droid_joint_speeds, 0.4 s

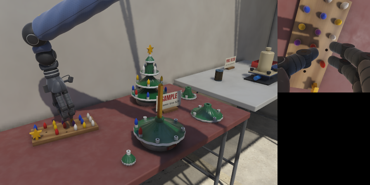R joints 84 29 -122 48 -70 23 -40, 898 -459 831, -19 0 -98, -86 47 17, 18, tips 0 -21 176, 15 20 178, -15 19 178. Torso joints 842. Base. Camera 337 239 1268, 28 -89 -37, -95 -30 0

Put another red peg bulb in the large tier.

[-0.08, -0.14, -0.07, -0.31, 0.01, 0.14, -0.14, 0.88, 0.000, 0.000, 0.000, 0.000, 0.000, 0.000, 0.000, 0.000, 0.000, 0.000, 0.000, 0.000, 0.000]
